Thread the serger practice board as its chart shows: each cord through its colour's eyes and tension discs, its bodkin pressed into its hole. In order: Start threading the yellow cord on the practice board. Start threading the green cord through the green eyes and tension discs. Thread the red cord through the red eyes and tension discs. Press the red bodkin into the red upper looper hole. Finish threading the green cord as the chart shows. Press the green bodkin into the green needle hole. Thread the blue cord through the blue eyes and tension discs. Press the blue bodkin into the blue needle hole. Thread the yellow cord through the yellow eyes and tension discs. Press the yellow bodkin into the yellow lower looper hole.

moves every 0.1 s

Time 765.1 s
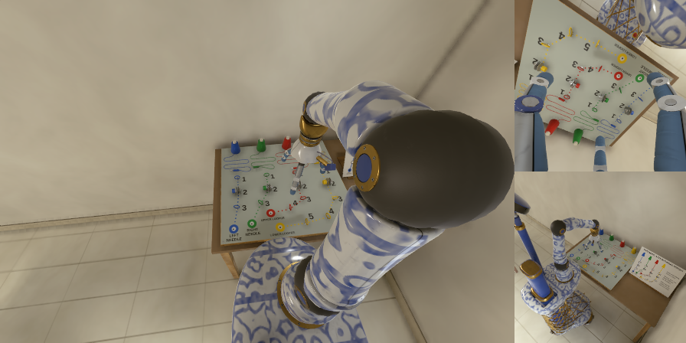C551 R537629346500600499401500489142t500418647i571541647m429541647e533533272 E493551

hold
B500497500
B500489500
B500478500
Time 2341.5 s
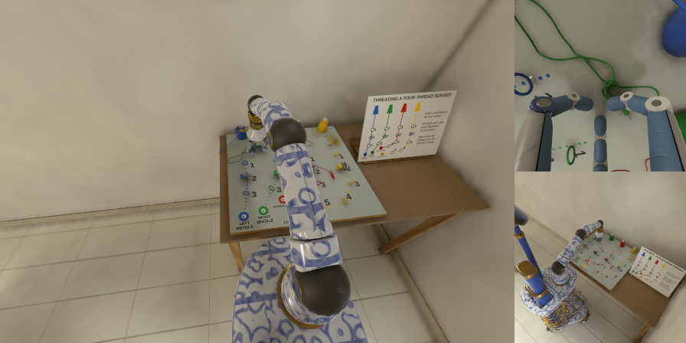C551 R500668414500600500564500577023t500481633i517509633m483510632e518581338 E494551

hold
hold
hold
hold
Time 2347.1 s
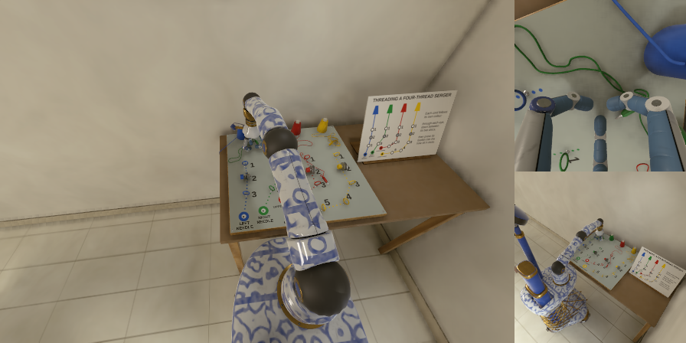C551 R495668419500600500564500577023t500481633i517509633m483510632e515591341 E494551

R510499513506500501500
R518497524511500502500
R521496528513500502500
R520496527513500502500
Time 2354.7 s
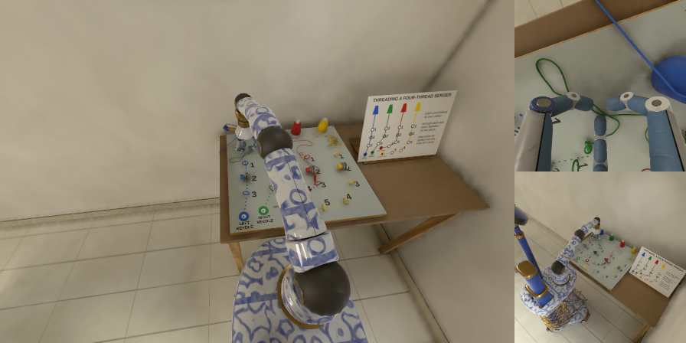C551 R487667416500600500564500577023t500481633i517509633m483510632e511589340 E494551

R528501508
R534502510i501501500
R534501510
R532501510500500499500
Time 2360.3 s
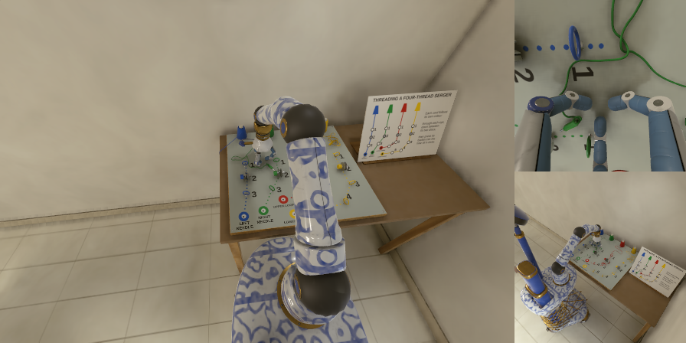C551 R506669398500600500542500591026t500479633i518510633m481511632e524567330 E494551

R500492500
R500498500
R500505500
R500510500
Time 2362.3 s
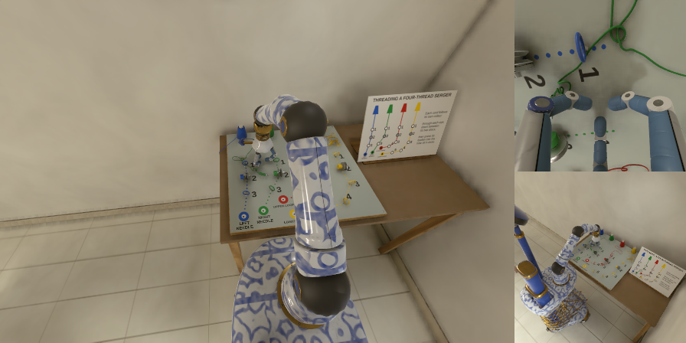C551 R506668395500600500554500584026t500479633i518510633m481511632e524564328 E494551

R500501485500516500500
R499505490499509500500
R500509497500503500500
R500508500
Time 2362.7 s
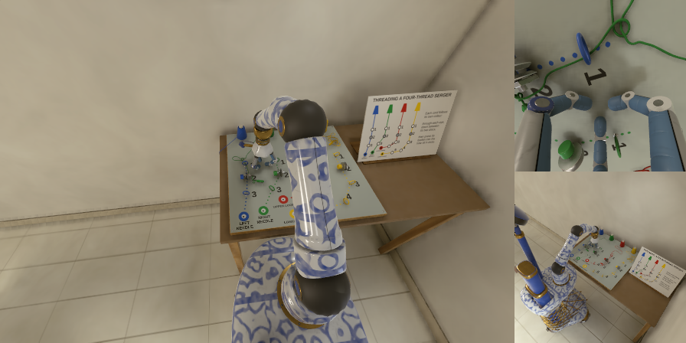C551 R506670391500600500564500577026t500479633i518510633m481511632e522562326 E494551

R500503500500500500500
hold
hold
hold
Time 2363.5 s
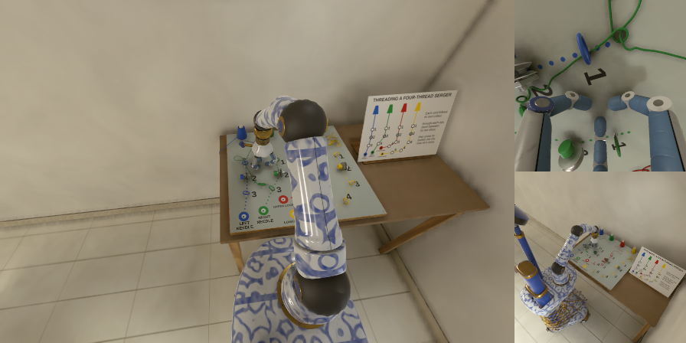C551 R506669391500600500564500577026t500479633i518510633m481511632e522562326 E494551

R500492500
hold
R500505500
R500510500
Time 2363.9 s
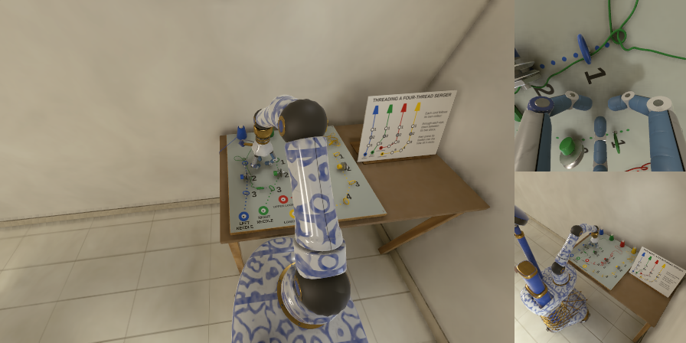C551 R506669391500600500564500577026t500479633i518510633m481511632e522561326 E494551

R500508500
hold
hold
hold
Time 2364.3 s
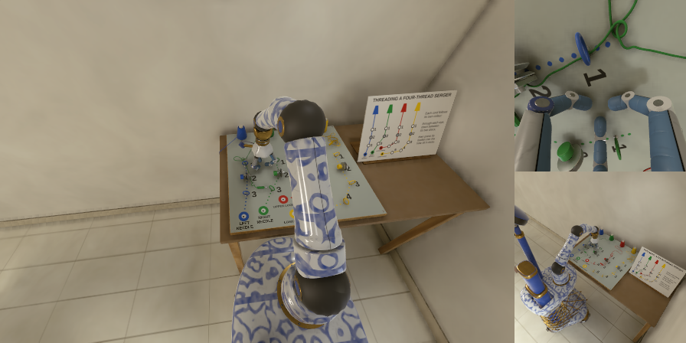C551 R506671391500600500564500577026t500479633i518510633m481511632e522562326 E494551

hold
hold
hold
R500494500
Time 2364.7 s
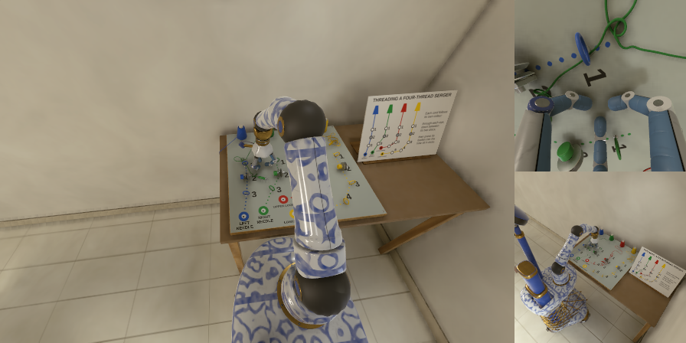C551 R506670391500600500564500577026t500479633i518510633m481511632e522562326 E494551

R500489500
R500492500
hold
R500506500
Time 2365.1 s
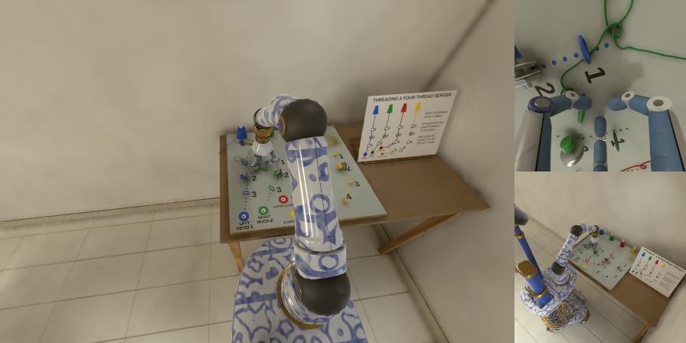C551 R506668392500600500564500577026t500479633i518510633m481511632e522561325 E494551

R500510499
R500507499
R500502500
hold
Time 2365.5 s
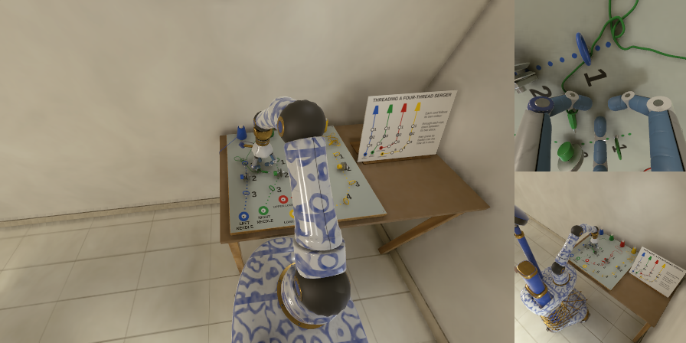C551 R506671391500600500564500577026t500479633i518510633m481511632e522562326 E494551

hold
hold
hold
hold
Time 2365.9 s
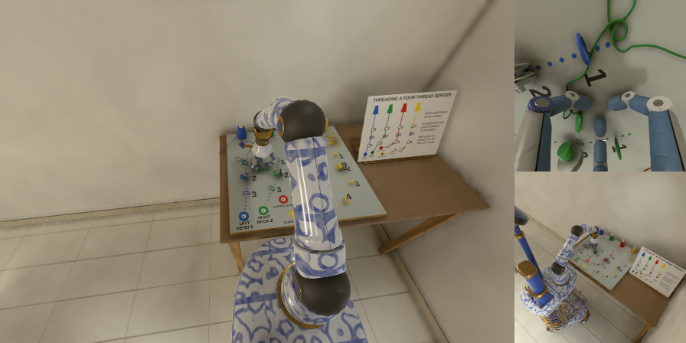C551 R506671391500600500564500577026t500479633i518510633m481511632e522562326 E494551

hold
R500494500
R501489498
R504491488
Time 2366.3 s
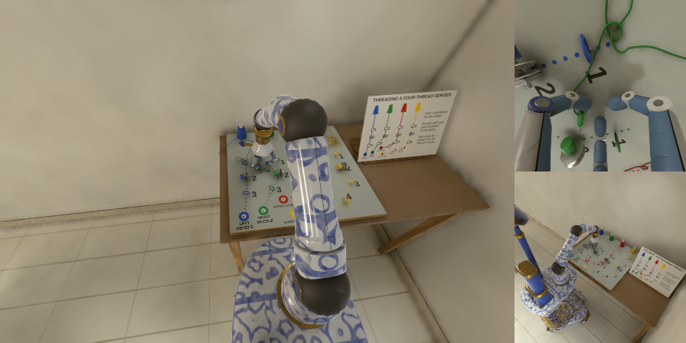C551 R506668390500600500564500577026t500479633i518510633m481511632e522561325 E494551

R507498479
R506505484
R502510494
R500508499
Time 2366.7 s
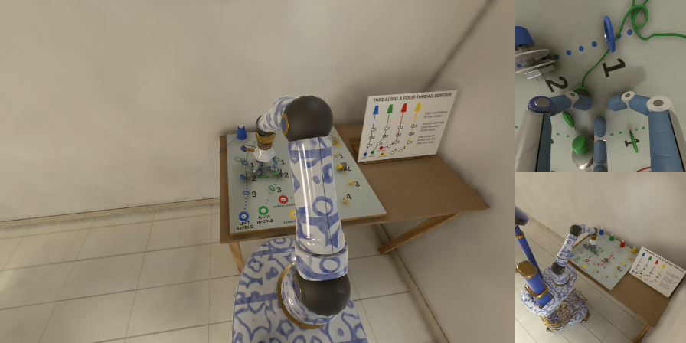C551 R508670385500600500564500577026t500479633i518510633m481511632e523558322 E494551

hold
R501500500
hold
hold
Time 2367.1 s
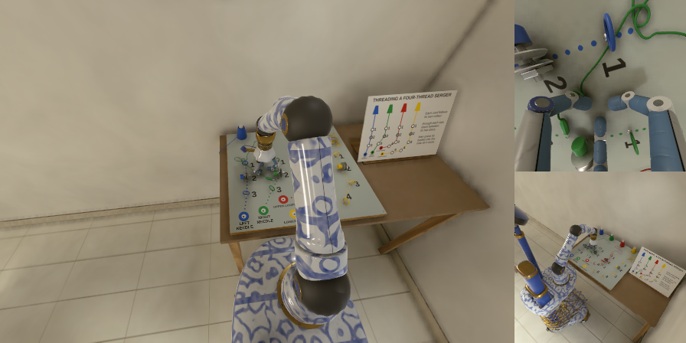C551 R508671385500600500564500577026t500479633i518510633m481511632e523558323 E494551

hold
hold
hold
hold
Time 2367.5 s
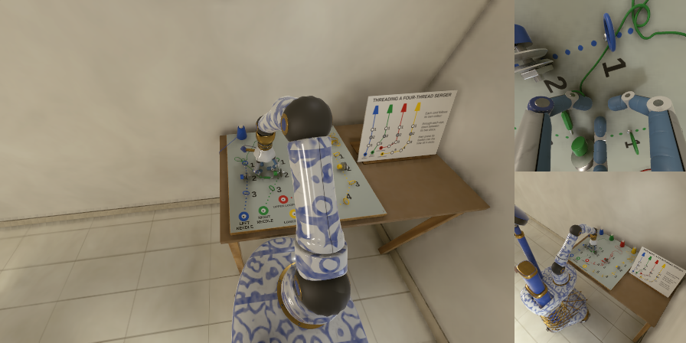C551 R508671385500600500564500577026t500479633i518510633m481511632e523558323 E494551

R500494500
R500489500500499500500
R501491498500493500500
R502497496500486500500
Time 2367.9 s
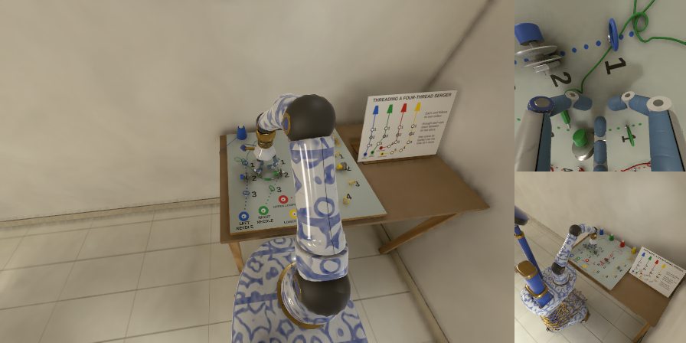C551 R508668384500600500558500581026t500479633i518510633m481511632e524556321 E494551

R503500495500483500500
R503500494500483500500
R503500494500483500500
R503499495500483500500
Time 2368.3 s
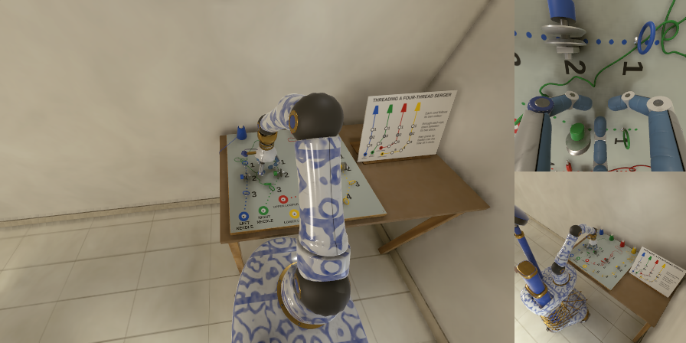C551 R510668382500600500535500594026t500479633i518510633m481511632e527555320 E494551

R503500495500483500500
R503500495500483500500
R503500495500483500500
R504500494500483499500
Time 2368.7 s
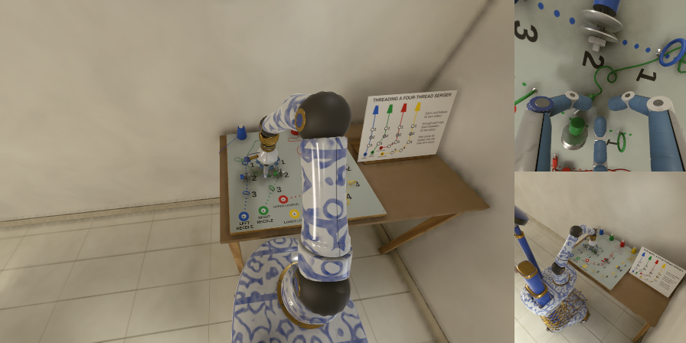C551 R511668380500600500509500600026t500479633i518510633m481511632e529554319 E494551

R503499494500483500500
R503500495500485500500
R501506497499491500500
R500510499
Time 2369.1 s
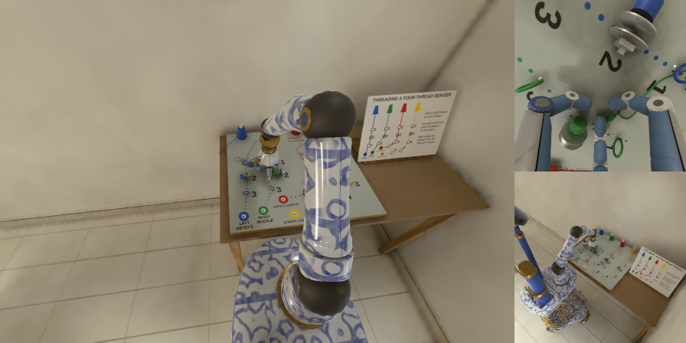C551 R512669378500600500491500600026t500479633i518510633m481511632e531554319 E494551

R500508500500499500500
hold
hold
Rm499501502
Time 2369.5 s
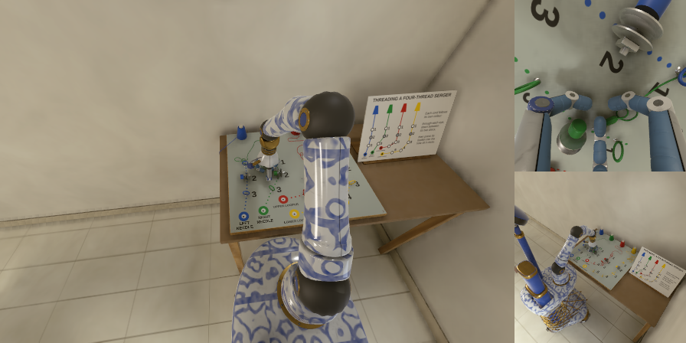C551 R512670378500600500490500600026t500479633i518510633m482510631e531554320 E494551

hold
Rm499501503
hold
Rm498502503
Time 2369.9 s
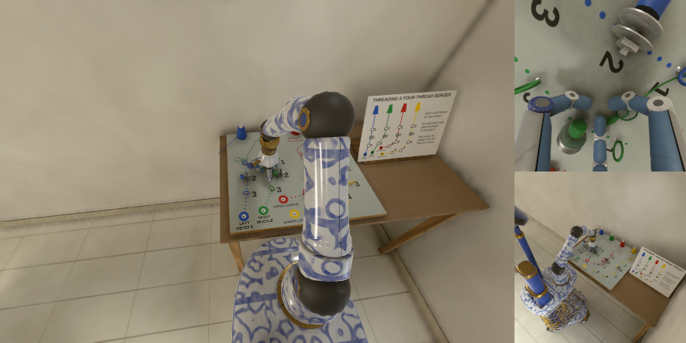C551 R512670378500600500490500600025t500479633i518510633m483509632e531554320 E494551

Rm498502503
hold
hold
Rm497503503
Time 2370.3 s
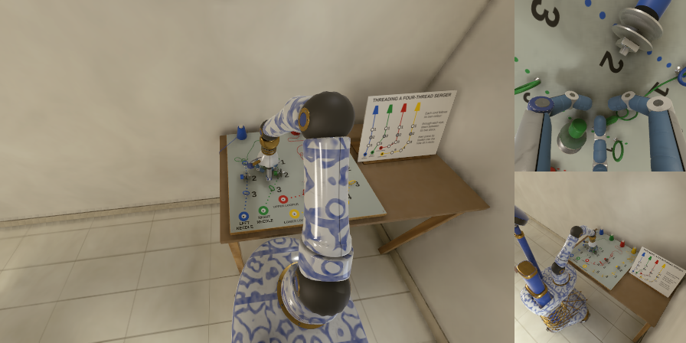C551 R512670378500600501490499600025t500479633i518510633m483510632e531554320 E494551

hold
hold
hold
Rm497503503
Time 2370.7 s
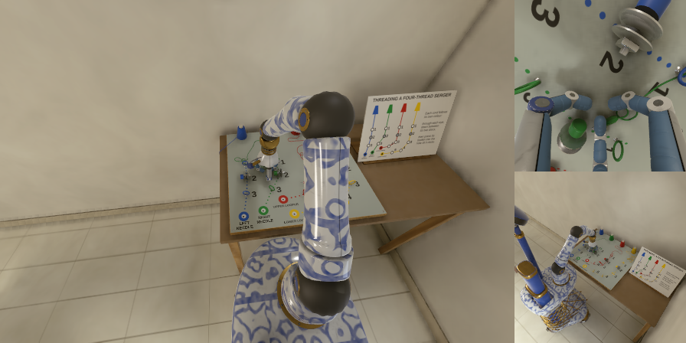C551 R512670378500600501490499600026t500479633i518510633m483510632e531554320 E494551

hold
hold
hold
Rm496503503
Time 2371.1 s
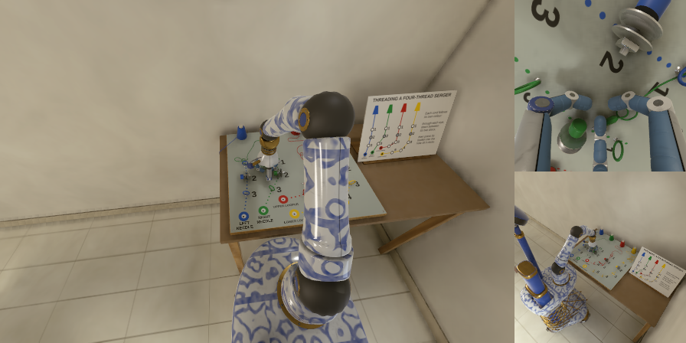C551 R512670378500600501490499600026t500479633i518510633m482510633e531554320 E494551

hold
hold
R501502501
hold
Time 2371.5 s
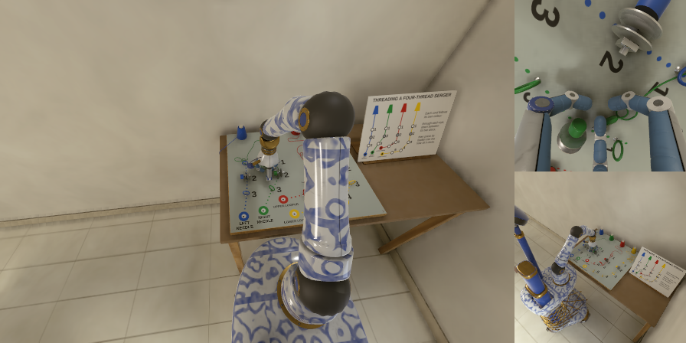C551 R512670378500600501490499600026t500479633i518510633m482510633e531554320 E494551

R500501500
R500501500
hold
R501500500m497502502
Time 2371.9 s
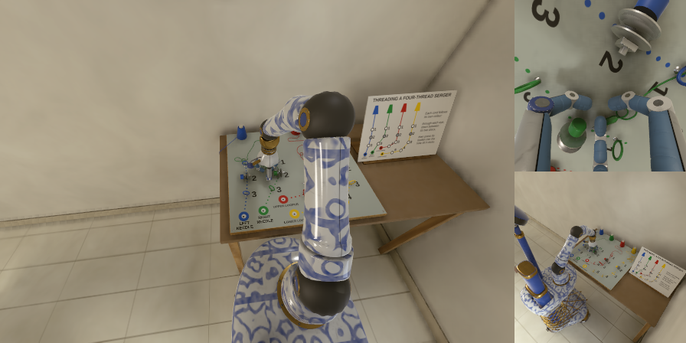C551 R512670378500600500490500600027t500479633i518510633m481511634e531554320 E494551

hold
R500500500m498501501
hold
R500499500m499500500
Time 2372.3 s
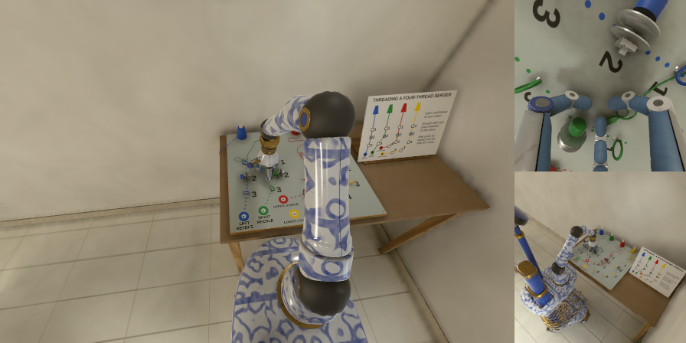C551 R512669378500600500490500600028t500479633i518510633m480512634e531554319 E494551

hold
R501499500m500499499
Rm502499499
R500498500m502499499
